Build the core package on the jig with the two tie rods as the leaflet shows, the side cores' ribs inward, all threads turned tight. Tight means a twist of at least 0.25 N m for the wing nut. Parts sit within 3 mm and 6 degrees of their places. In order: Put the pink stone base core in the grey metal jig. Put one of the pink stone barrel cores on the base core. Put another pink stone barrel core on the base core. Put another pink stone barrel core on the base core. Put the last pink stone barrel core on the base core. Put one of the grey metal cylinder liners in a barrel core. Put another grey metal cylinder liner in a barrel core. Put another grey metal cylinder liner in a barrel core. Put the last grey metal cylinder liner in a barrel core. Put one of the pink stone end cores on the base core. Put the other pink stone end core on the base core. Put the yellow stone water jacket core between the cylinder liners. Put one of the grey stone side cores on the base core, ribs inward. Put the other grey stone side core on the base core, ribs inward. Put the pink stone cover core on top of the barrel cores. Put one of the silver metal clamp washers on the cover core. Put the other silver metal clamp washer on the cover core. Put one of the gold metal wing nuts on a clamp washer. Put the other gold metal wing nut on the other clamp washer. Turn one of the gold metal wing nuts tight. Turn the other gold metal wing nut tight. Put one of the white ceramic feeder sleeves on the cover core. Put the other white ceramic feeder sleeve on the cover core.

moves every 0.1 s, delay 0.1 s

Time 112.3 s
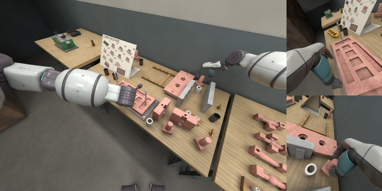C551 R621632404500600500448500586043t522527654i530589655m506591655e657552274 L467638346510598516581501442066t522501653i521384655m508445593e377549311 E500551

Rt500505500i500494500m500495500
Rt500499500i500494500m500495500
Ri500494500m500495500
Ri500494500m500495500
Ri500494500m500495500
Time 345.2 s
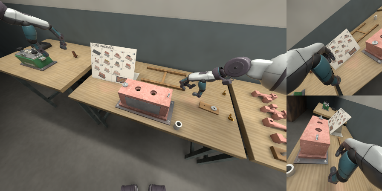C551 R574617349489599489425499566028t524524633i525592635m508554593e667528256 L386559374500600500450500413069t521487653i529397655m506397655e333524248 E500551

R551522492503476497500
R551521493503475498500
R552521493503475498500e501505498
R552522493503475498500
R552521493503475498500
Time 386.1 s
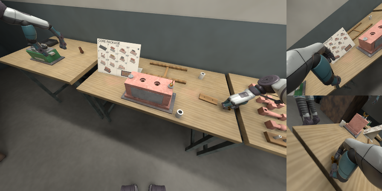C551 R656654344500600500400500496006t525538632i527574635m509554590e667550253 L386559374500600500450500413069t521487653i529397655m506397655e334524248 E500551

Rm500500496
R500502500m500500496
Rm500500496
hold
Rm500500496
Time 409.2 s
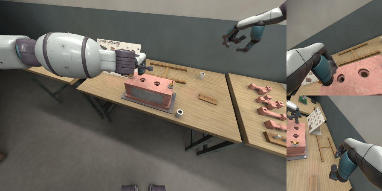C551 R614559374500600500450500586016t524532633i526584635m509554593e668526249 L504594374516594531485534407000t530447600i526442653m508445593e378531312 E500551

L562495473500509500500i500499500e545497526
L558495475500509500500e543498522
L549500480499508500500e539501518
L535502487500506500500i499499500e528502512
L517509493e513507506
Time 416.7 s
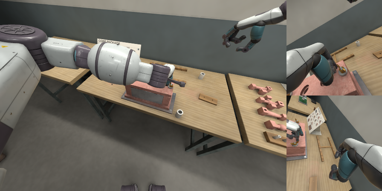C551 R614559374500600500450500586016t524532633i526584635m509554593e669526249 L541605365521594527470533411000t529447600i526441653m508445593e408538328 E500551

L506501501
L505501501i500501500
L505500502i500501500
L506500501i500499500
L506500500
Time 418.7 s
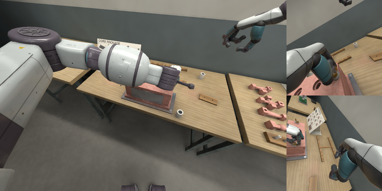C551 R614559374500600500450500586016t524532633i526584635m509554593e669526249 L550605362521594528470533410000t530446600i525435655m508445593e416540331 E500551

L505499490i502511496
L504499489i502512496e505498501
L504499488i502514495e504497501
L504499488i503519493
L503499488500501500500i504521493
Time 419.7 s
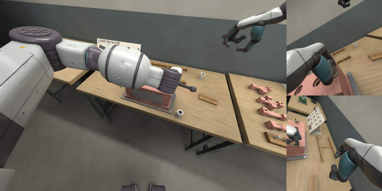C551 R614559374500600500450500586016t524532633i526584635m509554593e669526248 L549605358521594528471534410000t530446600i524427657m508445593e417540330 E500551

hold
L500498493i504524490
hold
Li501521491
hold
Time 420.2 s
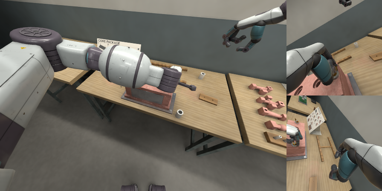C551 R614559374500600500450500586016t524532633i526584635m509554593e669526248 L549605360520594529472534410000t530446600i527434655m508445593e417540330 E500551

Rt500497504i499504506m500500504 Li497519492
Rt500486514i499517516m499501522 Li490518492
Rt501472519i501534518m497524548 Li493517492
Rt499463514i503538510m497560554 Li501519492
Rt499471505i505523503m498571536 Li500519492
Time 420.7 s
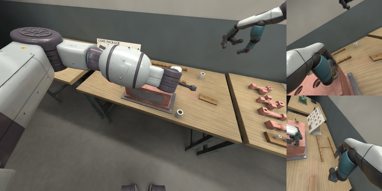C551 R614559374500600500450500586042t524518648i525604652m507557619e668526249 L549605360520594529472534410000t530446600i529436655m508445593e417540331 E500551

Rt497484499m500551512 Li499521491
Rt498492498i502503499m500523500 Li494517492
Ri501503499 Li501519492
Li504520492
hold
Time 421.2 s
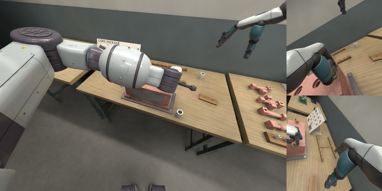C551 R614559374500600500450500586119t521487652i530626655m505629654e668526249 L549605360520594529472534410000t530446600i525436655m508445593e417540331 E500551

hold
L500499494i503519492
hold
R497501496500499500500t500508501i500497500m500496500 L499498494
R491506491500496500500t500511501i500494500m500493500 L499495494i505521491
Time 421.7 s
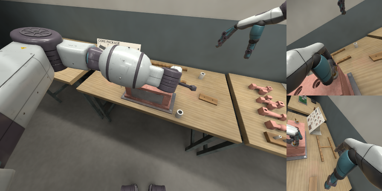C551 R614559374500600500450500586119t521486652i530628654m505630654e668526248 L550605360521594529472534410000t530446600i525437655m508445593e417540331 E500551

R482514483500491500500t500513501i500492500m500490500 L500489494i504520492
R473523474500486500500t500511500i500493499m500490500 L500481493e499486500
R467529468500483500500t500511500i500492499m500489500 L493474493i503517493e491480497
R464531466500481500500t500511500i500491500m500489500 L477472496499501501500i502512494e475478492
R463532467500481501500t500511500i500490500m500489500 L461474504498501501500i499499501e459478486
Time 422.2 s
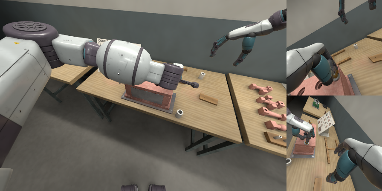C551 R604569364501600500435501576091t522504653i530615655m505616654e670529245 L549599359521594528471534410000t529447600i527449650m508445593e416536331 E500551

R463535470499481501500t500511500i500490500m500489500 L447482507497502502500i499493503e446481479
R463533470499481501500t500504500i500489500m500489500 L439484508496503502500e439482471
R463532469500481501500t500503500i500495500m500495500 L437484507496503502500i499497501e438484466
R464533467499481501500t500502500i500495500m500495500 L437485505496502502500i499498501e441486463
R464533467499481501500t500503500i500496500 L438486505497502503500e443487460
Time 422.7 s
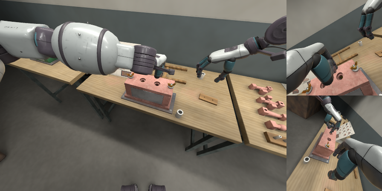C551 R585585347501600501413500549063t522516653i530600655m506600654e671532243 L522588361518595524467529410000t530446600i527444652m508445593e388526318 E500551

R464532469499481500500t500499500i500499500m501500500 L438485507497502503500i500498501e447486457
R464533469499482500500t500505500i500497500m500498500 L438486507496502502500i500499500e452487455
R467536472499483500500t500502500i500499500m500499500 L437487506496502502500e454490453
R473540477500486501500t500504500i500497500 L438484506497502503500e459492453
R482545484500490501500t500499500i500501500 L438486506496502503500i500499501e464495454
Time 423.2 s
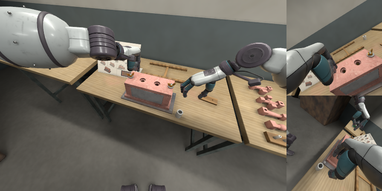C551 R566603331501600500401501517056t522520653i530596655m506597654e669535250 L489581364515597518463522410000t529446600i526441653m508445593e360520295 E500551

R492548492t500499500i500501500 L439486506496502503500e467496454
R499545499i500501500 L438486507497502503500i500499500e471499455
R501539500 L438486507497502503500e475502458
R500530500 L438485506497502502500i500501500e479505461
R500521500 L438486506497502502500i500502500e481506463
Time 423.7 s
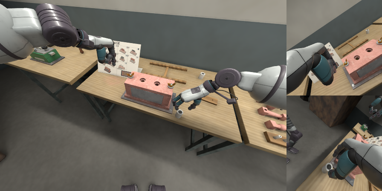C551 R561626327500600500400500508057t522520653i530596655m506597654e667540256 L456574367510599512458515411000t530446600i526440653m508445593e343519271 E500551

R500511500 L438486506497502503500i500501500
R500504500 L439486506496502503500
L439486506496502503500
L438487506497502504500e493504480
L438487506497502504500e494501482
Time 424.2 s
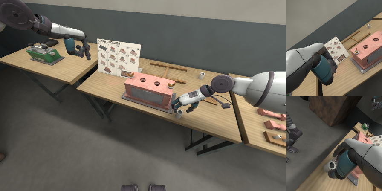C551 R561632327500600500400500509057t522519653i530596655m506597654e666541257 L423566370507600506454509412000t530446600i526440654m508445593e335524254 E500551

L438486506497502503500
L442487506497502503500
L450490505498502503500
L462492505498501503500
L475494503
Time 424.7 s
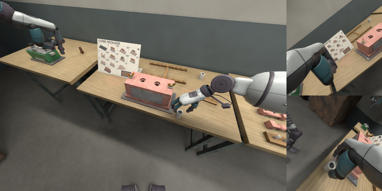C551 R561632327500600501400500509057t522519653i530596655m506597654e667541257 L392560372502600502450503413000t530446600i526440654m508445593e333526247 E500551

L487497502499500502500
L495499501
L499500500
hold
hold
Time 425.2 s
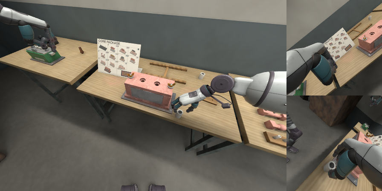C551 R561632327500600500400500509057t522519653i530596655m506597654e666541257 L384558373500600500450500414000t530446600i526440654m508445593e333526247 E500551

R500506501
R500512501499500500500
R500520501
R500524501t500502500i500498500m500499500
R501521500t500505500i500495500m500495500
R500513499i500495500e498502504
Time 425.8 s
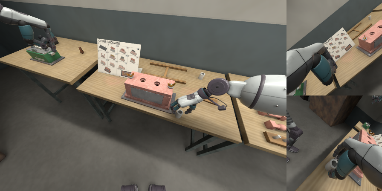C551 R561640327500600499400500509056t522520653i530596655m506596654e665544260 L384558373500600500450500413000t530446600i526440654m508445593e333526247 E500551

R500506500t500504500i500495500m500495500e499498503
R500501500t500504500i500495500m500495500
Ri500495500m500495500 L500500500
Rt500504500i500495500m500495500
Rt499504500i500495500m500495500
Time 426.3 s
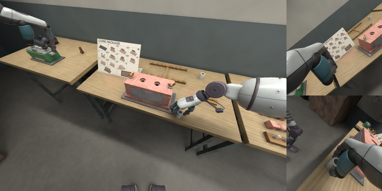C551 R561643327500600500400500509041t522526653i530588655m506588654e665544261 L384558373500600500450500413000t530446600i526440654m508445593e333526247 E500551

Rt499504500i500495500m500495500
Rt500504500i500494500m500495500
Rt500499500i500499500m500495500
Rt500504499i500497499m500500499
Rt501513498i500493498m500499499
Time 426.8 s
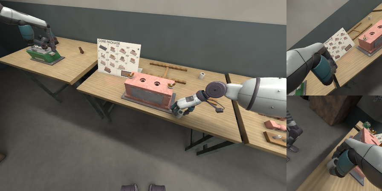C551 R561643327500600500400500509033t521528654i530582655m506582655e665544261 L384558373500600500450500413000t530446600i526440654m508445593e333526247 E500551

Rt502519496i500489497m500497498
hold
Rt502517496i500488497m500494499
Rt502517496i499487497
R500499500t502518496
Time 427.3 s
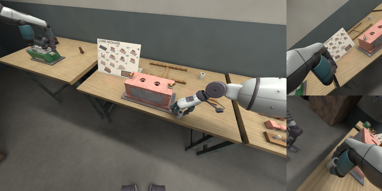C551 R561643327500600500400500509030t521531653i530582655m506582654e665544261 L384558373500600500450500413000t530446600i526440654m508445593e333526247 E500551

R500491500i499487496
R500480500t502519495i500486496m501495498
R498462502
R496447503
R493438506e502482496
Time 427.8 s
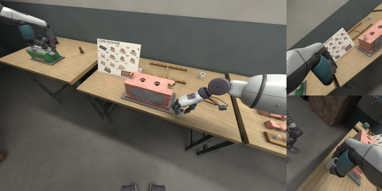C551 R561635327500600500400500509030t521531653i530582655m506581654e666542259 L384558373500600500450500413000t530446600i526440654m508445593e333525246 E500551

R490437509e499481503
R484439516e493481516
R478445522e489482526 Le500497499
R470453530e483482537
R465462537e476482547
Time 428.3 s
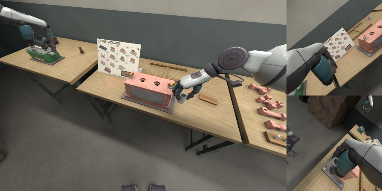C551 R554603334500600500400500508030t521531653i530582655m506581654e664533263 L384558373500600500450500413000t530446600i526440654m508445593e333525247 E500551

R460471540e471482552 Le499502499
R458477542e467486551
R457488544501500500500e464489550
R460510540e462498548
R467520534501500500500
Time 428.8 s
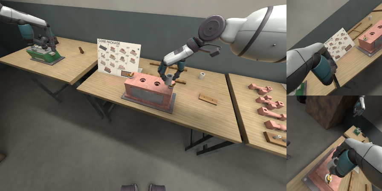C551 R534589355500600499400500508030t521531653i530582655m506581654e648524289 L384558373500600500450500413000t530446600i526440654m508445593e333525247 E500551

R476523526
R488524513
R497514504
R501507499
R501504498
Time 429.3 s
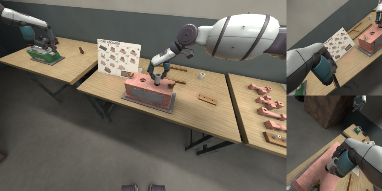C551 R523599366500600499400500508030t521531653i530582655m506581654e638528301 L384559373500600500450500413000t530446600i526440654m508445593e333525246 E500551

hold
R500502501
hold
hold
hold
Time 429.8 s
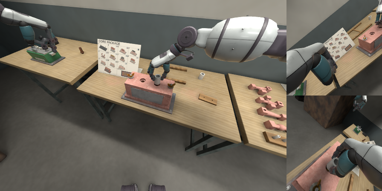C551 R523600366500600500400500508030t521531653i530582655m506581654e638529301 L384559373500600500450500413000t530446600i526440654m508445593e333525246 E500551

hold
R501502500
R502504501501500501500
R502505502501500502500
R502505502
R501506501e501502500
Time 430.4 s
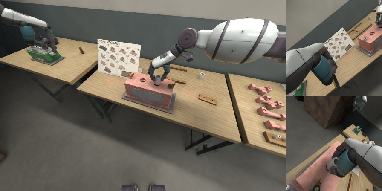C551 R523602367499600501400499508030t521531653i530582655m506581654e639530301 L384559373500600500450500413000t530446600i526440654m508445593e333525247 E500551

R500506500
R500506500
R500503501
R500506500
R500506500
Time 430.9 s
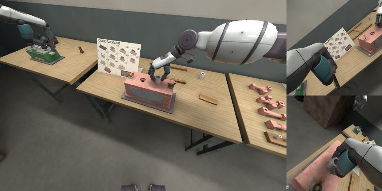C551 R523603366498600501400498508030t521531653i530582655m506581654e639530300 L384557373500600500450500413000t530446600i526440654m508445593e333525246 E500551

R500506500
R500505500
R500503500
hold
hold
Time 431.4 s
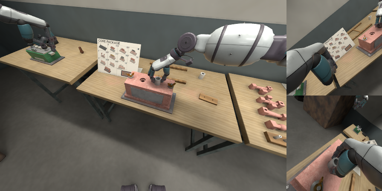C551 R523605367498600501400498508030t521531653i530582655m506581654e638532301 L384557373500600500450500413000t530446600i526440654m508445593e333525246 E500551

hold
R500501500t501510498i499493498m500497499
R500500500t499500500i500499500m500499500e501498499
Rt500499500i500501500m500501500e501498499
hold
Rt501500500i500501500m500501500
Ri500501500m500502500
R500498500t500496500i500505500m500506500
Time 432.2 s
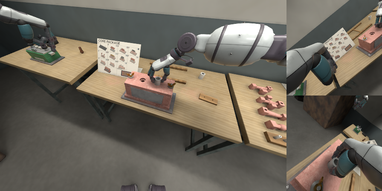C551 R523605366498600501400498508034t521529653i530583655m506582654e638531301 L384558373500600500450500413000t530446600i526440654m508445593e333525246 E500551

R500495500t500492500i500511500m500510500
R500487500t500492500m500509500
R501480500t500501500i500500499m500501500e502490497
R507472503500501501500t500501500i500499500m500501500e503486495
R516469508500504500500t500498500i500503500m500503500
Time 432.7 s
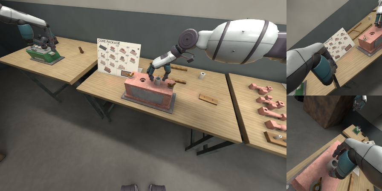C551 R523601366498600501400498508050t521522653i530593655m506592655e639529300 L384558373500600500450500413000t530446600i526440654m508445593e333525246 E500551

R533480517500509500500m500505500
R547494526500513500500e517499481
R556509530499514500500e517505481
R556516530500514500500e514507484
R555521529500514499500e513510485
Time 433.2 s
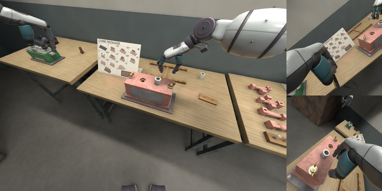C551 R542594377498600501403498525055t521520653i530596655m506596655e646527292 L384558373500600500450500413000t530446600i526440654m508445593e333525246 E500551

R554520529500515499500e510508488
R553520529500515499500e508509490
R554520529501514499500e507507491
R554522529501514499500e505509494
R554520530501515500500e503506496
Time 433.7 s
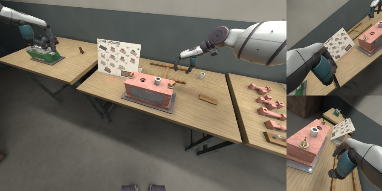C551 R571605392499600500413499549055t521520653i530596655m506596655e651532286 L384558373500600500450500413000t530446600i526440654m508445593e333525246 E500551

R554520529500515499500
R554520529501514499500
R553521529501514499500
R553521529501514499500e495508508
R553520529500514499500e492507511
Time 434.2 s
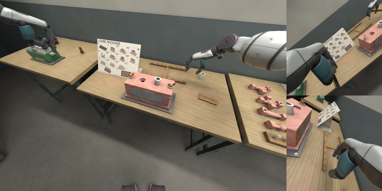C551 R599616408498600500429499570055t521520653i530596655m506596655e651538286 L384558373500600500450500413000t530446600i526440654m508445593e333525246 E500551

R553520530501515499500e490509514
R553520530501515499500
R552520529501514499500
R543519525501512499500
R533517519501509498500
